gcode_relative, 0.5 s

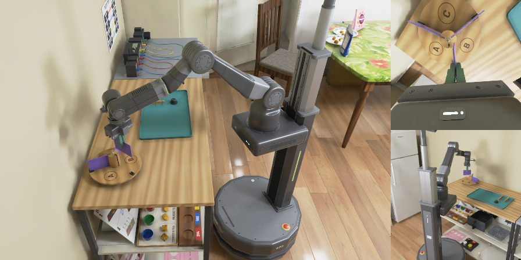R 749 -35 176, -1 1 -100, -85 -53 0, 2. Base. Camera 834 1045 1089, -29 -72 -63, -93 37 0

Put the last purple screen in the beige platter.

G91 G1 X8.4 Y12.4 Z-12.6 A-0.2 B-0.2 C1.2 S0.1
